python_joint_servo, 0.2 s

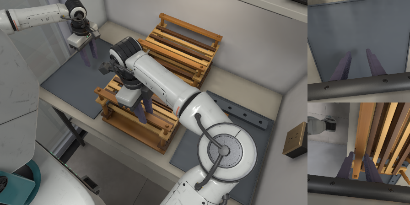R joints 120 9 -104 91 -64 93 160, 411 -35 229, 3 -21 -98, 99 12 0, 31. L joints 100 51 -109 75 -81 82 -61, 539 375 98, 0 0 -100, -99 -12 0, 45. Torso joints 340. Base. Camera 156 -225 846, 43 27 -86, 59 -81 4
right.servo_j([2.096, 0.152, -1.811, 1.596, -1.122, 1.622, 2.796])
right.gripper.move(0.031)
left.servo_j([1.754, 0.892, -1.896, 1.315, -1.411, 1.427, -1.058])
left.gripper.move(0.045)
torso.move(0.340)
base.move(0.000, 0.000, 0.000)

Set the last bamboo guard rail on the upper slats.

right.servo_j([2.112, 0.153, -1.797, 1.580, -1.109, 1.645, 2.776])
left.servo_j([1.754, 0.893, -1.896, 1.316, -1.412, 1.426, -1.057])
